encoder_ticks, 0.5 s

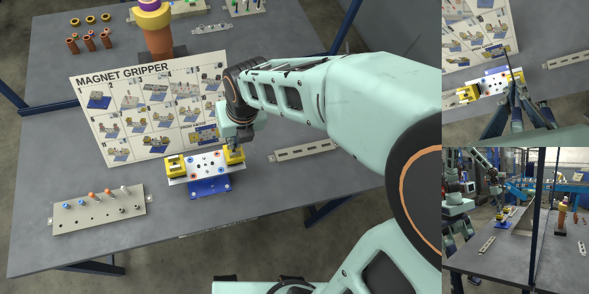R joints 12 12 31 124 -11 38 12, 423 115 195, 13 4 -99, 24 -97 0, 4. Torso joints 431. Base. Camera 87 145 824, 46 1 -89, 1 -100 0
2188,2184,2405,3462,1925,2481,2189,4,431,0,0,2048

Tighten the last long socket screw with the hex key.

2179,2200,2398,3469,1909,2460,2204,0,431,0,0,2048
